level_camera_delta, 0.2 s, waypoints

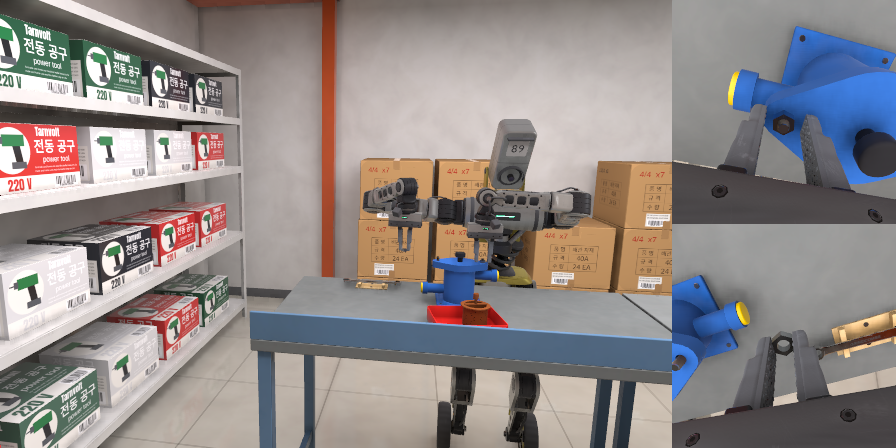R 240 356 1606, 0 100 0, -96 0 26, 16. L 500 385 1560, 0 100 0, -99 0 15, 32. Base. Camera 1384, 0 17 99, 100 -1 0

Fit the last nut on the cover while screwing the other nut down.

R507500499500501499484 L501479500500500500500 B500500500
